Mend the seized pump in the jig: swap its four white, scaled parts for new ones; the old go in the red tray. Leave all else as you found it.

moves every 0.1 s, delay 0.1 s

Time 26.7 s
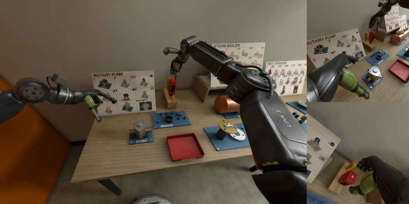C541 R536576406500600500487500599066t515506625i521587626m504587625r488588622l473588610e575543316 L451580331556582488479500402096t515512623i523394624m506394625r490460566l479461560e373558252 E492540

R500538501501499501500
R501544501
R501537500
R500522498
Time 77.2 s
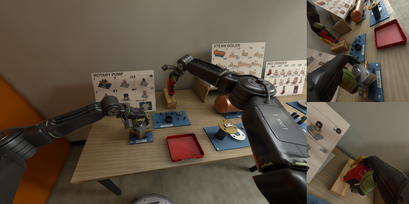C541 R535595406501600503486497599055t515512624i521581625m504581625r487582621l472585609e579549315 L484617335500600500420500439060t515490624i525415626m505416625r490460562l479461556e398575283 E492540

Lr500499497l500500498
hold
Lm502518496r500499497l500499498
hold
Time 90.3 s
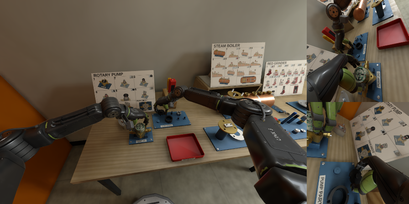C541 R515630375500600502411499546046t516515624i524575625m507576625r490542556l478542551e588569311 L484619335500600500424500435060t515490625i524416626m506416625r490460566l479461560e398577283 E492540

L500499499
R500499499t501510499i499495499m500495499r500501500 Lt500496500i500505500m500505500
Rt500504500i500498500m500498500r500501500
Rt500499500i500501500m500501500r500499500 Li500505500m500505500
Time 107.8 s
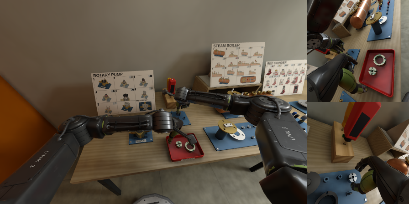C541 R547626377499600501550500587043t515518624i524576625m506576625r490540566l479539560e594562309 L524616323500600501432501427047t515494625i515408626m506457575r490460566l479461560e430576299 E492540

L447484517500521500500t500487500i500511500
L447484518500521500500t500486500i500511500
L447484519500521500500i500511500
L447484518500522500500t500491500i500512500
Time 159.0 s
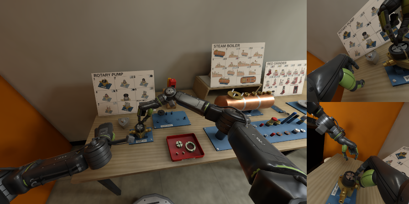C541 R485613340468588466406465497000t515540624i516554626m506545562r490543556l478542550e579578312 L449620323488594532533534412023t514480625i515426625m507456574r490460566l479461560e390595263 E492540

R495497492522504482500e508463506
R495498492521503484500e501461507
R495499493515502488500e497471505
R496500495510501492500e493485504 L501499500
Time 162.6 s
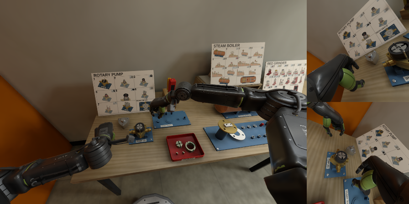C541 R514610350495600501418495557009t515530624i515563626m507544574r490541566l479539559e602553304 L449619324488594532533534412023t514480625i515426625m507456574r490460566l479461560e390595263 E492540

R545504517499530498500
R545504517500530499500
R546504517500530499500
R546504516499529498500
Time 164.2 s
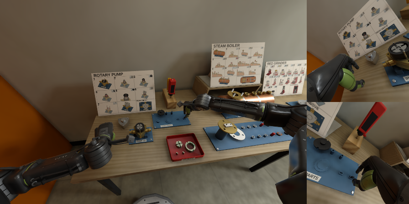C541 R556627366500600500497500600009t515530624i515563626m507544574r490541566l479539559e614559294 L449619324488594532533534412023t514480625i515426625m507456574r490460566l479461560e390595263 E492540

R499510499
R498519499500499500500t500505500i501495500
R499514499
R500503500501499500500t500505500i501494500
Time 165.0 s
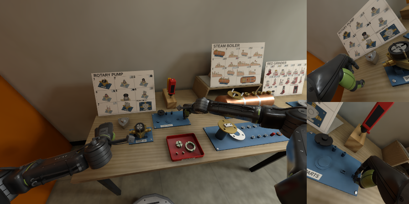C541 R555633366500600501495499600000t515537625i516554626m507544574r490541566l479539559e613562295 L449619324488594532533534412023t514480625i515426625m507456574r490460566l479461560e390595263 E492540

Rt500502499
Rt501506497i501493497m500500499r500500499l500500499
Rt501510496i501489495m500500497r500500497l500500497
Ri501490496
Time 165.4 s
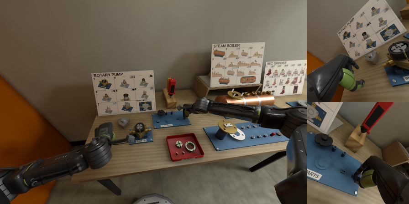C541 R555633366500600501495499600000t515538624i516553625m507544573r490541565l479539558e613562294 L449619324488594532533534412023t514480625i515426625m507456574r490460566l479461560e390595263 E492540

Rt501510497m500500497r500500497l501500497
Rm500500497r500500497
Rm500500497l501501498
Rm500500497r500500497l500500498
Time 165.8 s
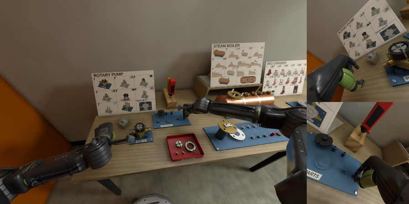C541 R555633366500600501495499600000t515539624i516553626m507544569r490540561l479540555e613562294 L449619324488594532533534412023t514480625i515426625m507456574r490460566l479461560e390595263 E492540

R499497499 L499499500
R499491499m500500497r500501497l500500498 L499499504500504500500
R500484499 L498499510500509500500
R500481499m500500497r500501498l500501498 L496499519500516500500e482481490
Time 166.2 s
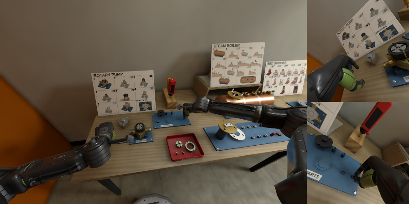C541 R555629366500600501495499600000t515539624i516553626m507544565r490541558l479540553e613561294 L449620327491594533524534409023t514480625i515426625m507456574r490460566l479461560e388594262 E492540

R499480499e501489499 L496499527500522500500e478475487
R499470499m500501498r499501499l500501499 L496499532500526500500
R497460498 L496499534500528499500
R483462490502500502500 L498499533500529499500
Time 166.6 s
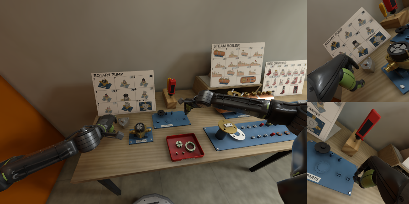C541 R555617366500600501495499600000t515539624i516553626m507545563r490542557l478541551e615555293 L448620340502594533491533406023t515480625i515426625m507456574r490460566l479461560e380584257 E492540

R467469482506499504500 L501498532501530499500
R457480479508499505500 L504498529501528499500
R453489477508500505500r500501499l500501500e487499513 L506497525501525499500e503471521
R451493475509500505500e482501517 L506497520501520499500e504472520
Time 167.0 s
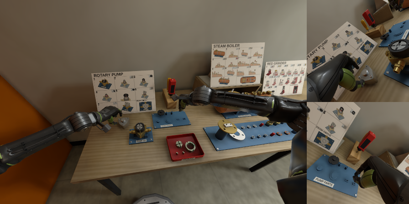C541 R535607357492599514495486599000t515539624i516553626m507545563r490543556l478542551e612554296 L450620354517594529451533420023t514480625i515426625m507456574r490460566l479461560e380573262 E492540

R449492474510499506500e478505521 L503497514501513499500e505479516
R448492473509499506500e472507524 L502498506501507499500e503490508
R448492473509499506500e465508526 Le501499502
R447492473510499506500e459509527 Le500501500
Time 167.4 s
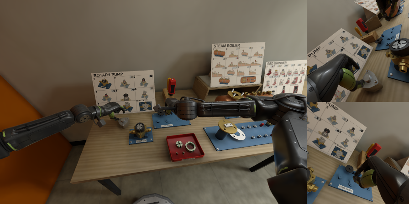C541 R514604347484595526495473596000t515539624i516553626m507545563r490543556l478542551e599556306 L451619357520594528444535425023t514480625i515426625m507456574r490460566l479461560e381568266 E492540

R447493473510499506500e451512526
R448494473509499506500e446513523
R451497474509499506500e446512519
R466507482507499505500e459515510
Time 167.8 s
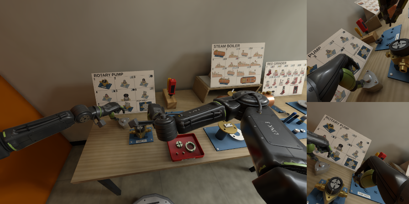C541 R491602336475589539497459591000t515539624i516553626m507545563r490543556l478542551e576562316 L451620357520594528444535425023t514480625i515426625m507456574r490460566l479461560e381568266 E492540

R483518490e478517503
R496516496501500501500e492512500
R501508499
hold
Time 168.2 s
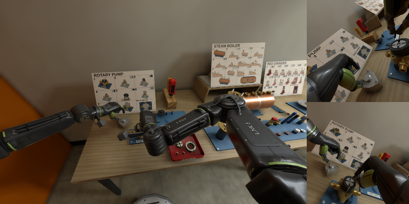C541 R486608334472587541498456590000t515539624i516553626m507545563r490543556l478542551e571567317 L451619357520594528444535425023t514480625i515426625m507456574r490460566l479461560e381568266 E492540

hold
hold
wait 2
R502499500
hold
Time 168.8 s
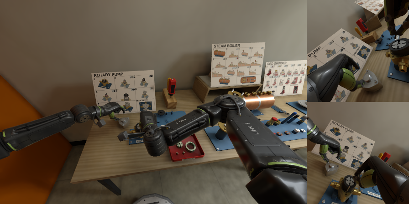C541 R486608334472587541498457590000t515539624i516553626m507545563r490543556l478542551e571567317 L451619357520594528444535425023t514480625i515426625m507456574r490460566l479461560e381568266 E492540

R502499499
hold
hold
R501502499
R501506500499500500500
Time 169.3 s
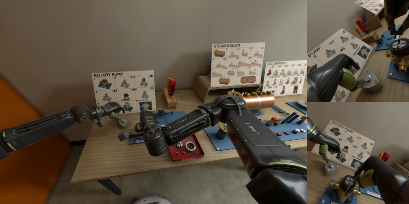C541 R487608334472587541498456590000t515539624i516553626m507545563r490543556l478542551e571567317 L451619357520594528444535425023t514480625i515426625m507456574r490460566l479461560e381568266 E492540

R501507500498499500500
R502507499498499501500
R503506498498500501500
R504504498
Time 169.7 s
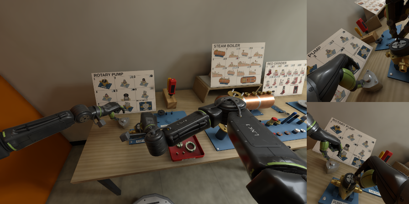C541 R487612334472588538498459591000t515539624i516553626m507545563r490543556l478542551e573569316 L451619357520594528444535425023t514480625i515426625m507456574r490460566l479461560e381568266 E492540

R505502498t503509497
R505501498499500499500
R501499501492502493500e495488504
R498498505484503488500
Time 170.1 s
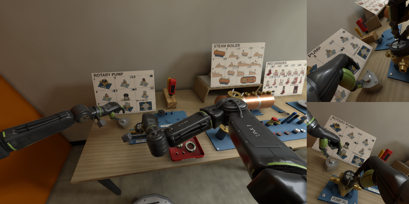C541 R488613334476591534497464593000t516539624i516553626m507545563r490543556l478542551e572567317 L451619357520594528444535425023t514480625i515426625m507456574r490460566l479461560e381568266 E492540

R496498505481503486500
R495499504482502486500
R496499504487500490500
R497500502492500494500
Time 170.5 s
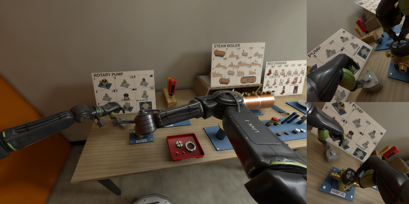C541 R487613335495599510495490599000t516539624i516553626m507545563r490543556l478542551e566562318 L451619357520594528444535425023t514480625i515426625m507456574r490460566l479461560e381568266 E492540

R499499501496500497500t501509497
hold
hold
hold
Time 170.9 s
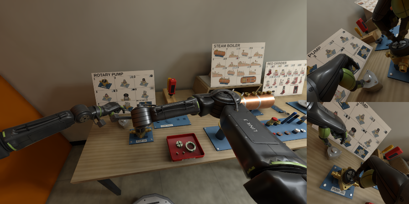C541 R487613335498600506495494600000t516539624i516553626m507545563r490543556l478542551e564562319 L451619356520594528444535425023t514480625i515426625m507456574r490460566l479461560e381568266 E492540

R501500499500504500500
R501501498500506500500t500507498i501492497
R501501498500504500500t500502499i500497499
Rt500499500i500501500
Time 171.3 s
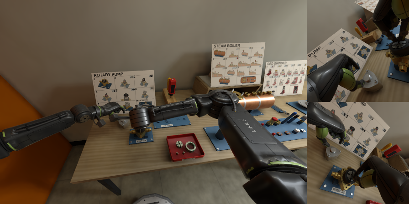C541 R487614335499600506501494600000t515538624i516553626m507545563r490543556l478542551e563563319 L451619356520594528444535425023t514480625i515426625m507456574r490460566l479461560e381568266 E492540

Rt501497500i500503500
Rt500495500i499505500
Rt500493500i499509499m500498503r500498503l501498503
Ri499506500m500499504r500498506l500499503
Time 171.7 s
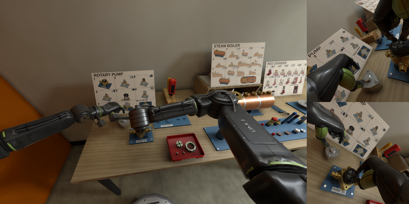C541 R487614335499600506501494600003t515533624i516558625m507544564r490542557l478541552e562563319 L451619356520594528444535425023t514480625i515426625m507456574r490460566l479461560e381568266 E492540

Rt500496500m500499508r500500505l500498505
Rt500496501r500500503l500499503
Rm499500503r500500502
R501497499t499497501m499500502r500500502l501500502
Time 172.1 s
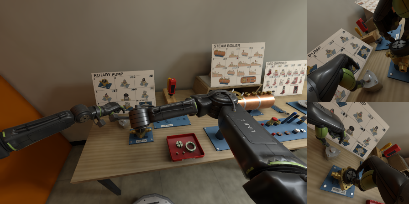C541 R487614335499600506501494600007t515531624i515562626m507543571r490541562l478539556e562562319 L451619356520594528444535425023t514480625i515426625m507456574r490460566l479461560e381568266 E492540

R501490499t499497501m500500502r500500502e501491501
R501481500t500501500r500500502
R501476499t500503500m500500502l500500502
R501477499r500499501
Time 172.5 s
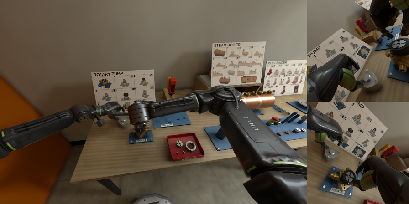C541 R487606335499600506501494600008t515530625i515562626m507543573r490541565l479539558e563557319 L451618356520594528444535425023t514480625i515426625m507456574r490460566l479461560e381568266 E492540

R502487499t500502500r500499501
R501495500r500499501
hold
hold
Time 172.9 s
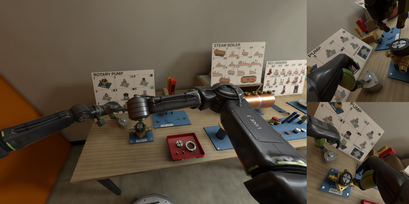C541 R487603335499600506501494600006t515531625i515562626m506543574r490540566l478539560e563556319 L451618356520594528444535425023t514480625i515426625m507456574r490460566l479461560e381568266 E492540

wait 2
Rt500499500i500502500m500500501
Rt500490502i500513502m499501510
Rt500475502i503528502m498515535
Rt500464499i506535499m498537546
Rt500467496i504527497m499557536
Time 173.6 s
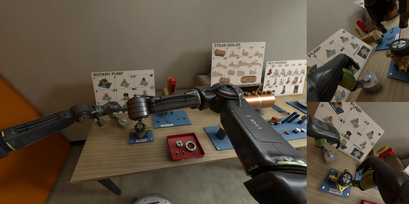C541 R487603335499600506501494600037t515514627i517583628m505549600r490540566l478539560e563556319 L451618356520594528444535425023t514480625i515426625m507456574r490460566l479461560e381568266 E492540

Ri506517496m502543515
Ri504507498m502525502
Rm502511499
Rm500506500
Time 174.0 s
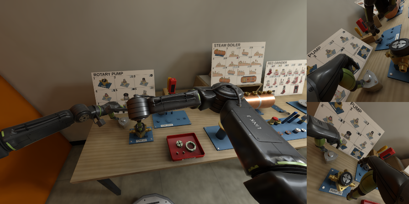C541 R487603335499600506501494600096t515488623i524605624m506602625r490540566l478539560e563556319 L451618356520594528444535425023t514480625i515426625m507456574r490460566l479461560e381568266 E492540

Rm500503500
hold
hold
R504499502500498501500t500514501i500488501m500491500 L499500491499493501500e497510492
R506499506500495500500t500518501i500484501m500487500 L497500484499485501500e494519484
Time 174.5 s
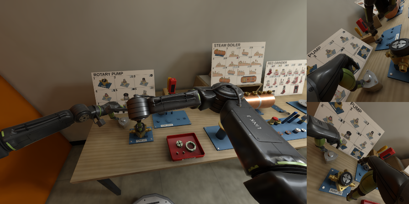C541 R487603336498600506500494600096t515491623i524602625m506604625r490540566l478539560e564556319 L451619355519594528447534422023t514480625i515426625m507456574r490460566l479461560e381569265 E492540

R508500508500493500500t500516501i500486501m500488500 L495499481500482500500e495520483
R514500516499487500500t500507500i500494500m500488500 L494498478500479500500
R521501526499479499500t500505500i500494500m500495500 L493498476500476500500
R526501533499474499500m500495500 L497498484501483500500
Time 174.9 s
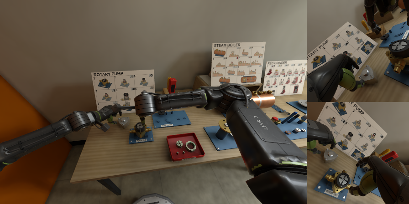C541 R493604343499600505479495598066t515507624i524587625m506588625r490540566l478539560e576556317 L448618346510594532475534409023t514480625i515426625m507456574r490460566l479461560e379578257 E492540

R527502535499472499500t500503500i500499500m500499500 L500499494
R527502535499472499500t500507500i500498500m500496500r500500499l501500499e534500487 L501500499500499501500
R526501535498472500500t500501500i500499500r500500501l501500500e526498489
R526500534499472500500t500499500r500500501 L500499499
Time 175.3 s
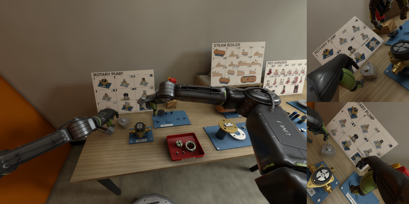C541 R502605357499600502445498583058t515512624i524585625m506586625r490540565l479539559e590556311 L447618345507594534480535408023t514480625i515426625m507456574r490460566l479461560e378579257 E492540

R526501533499473500500
R524505531499475500500
R520510528500478500500
R513518517501484500500
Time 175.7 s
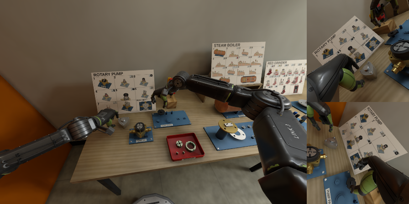C541 R513607372500600500417500556060t515510624i524584625m506584625r490540567l479539560e590560311 L447618345507594534480534408023t514480625i515426625m507456574r490460566l479461560e378579257 E492540

R507524507501492500500
R503527502501497500500
R501526500
R500520499
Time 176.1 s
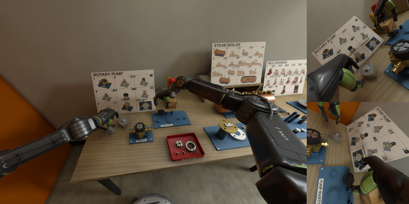C541 R516618375500600501411499546060t515510624i524584625m506584625r490540567l479539560e589567311 L447618344507594534479534408023t514480625i515426625m507456574r490460566l479461560e378579257 E492540

R500512499
R500506498
hold
hold
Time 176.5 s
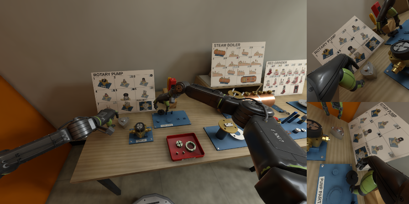C541 R516623375500600501411499546060t515510624i524584625m506584625r490540567l479539560e589569311 L447618344507594534480534408023t514480625i515426625m507456574r490460566l479461560e378579257 E492540

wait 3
R500498499
hold
hold
R500505499
R500511499e497503501
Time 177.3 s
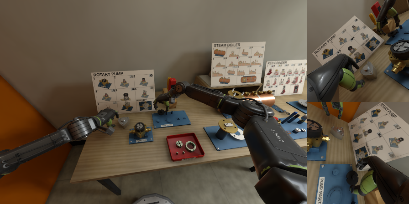C541 R516624375500600501411499546060t515510624i524584625m506584625r490540567l479539560e589569311 L447618344507594534479534408023t514480625i515426625m507456574r490460566l479461560e378579257 E492540

R500513499
R501511499500500499500
R501507499
R500502499500500500500
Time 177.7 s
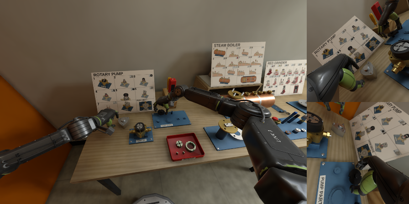C541 R516629375501600501411500546060t515510624i524584625m506584625r490540567l479539560e588571311 L447619344507594534479534408023t514480625i515426625m507456574r490460566l479461560e378579257 E492540

hold
Rt500505500i500495500m500495500
hold
Rt500505500i500495500m500495500
Rt500504500i500495500m500495500
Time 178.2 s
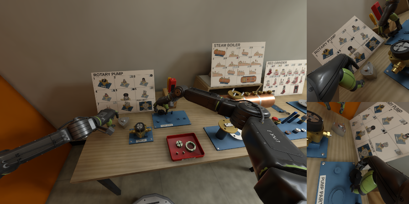C541 R516630375500600501411500546051t515514624i524580625m506580625r490540567l479539560e588571311 L447618344507594534479534408023t514480625i515426625m507456574r490460566l479461560e378579257 E492540

Rt500504500i500495500m500495500
Rt500499500i500499500m500499500
Rt500505500i500499500m500499500r500500499
Rt501510499i499497500m500497499r500500497l500500498
Rt501514498i499495499m500495498
